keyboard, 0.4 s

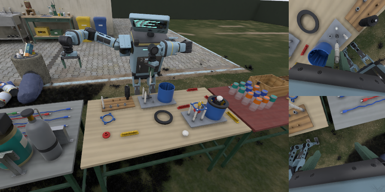R -583 504 1070, 0 100 0, -97 0 -24, 110. L 80 528 1035, 0 100 0, -68 0 73, 15. Base. Camera 833, 3 59 80, 100 -4 0

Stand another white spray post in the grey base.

L> d13 f50 w21 x5
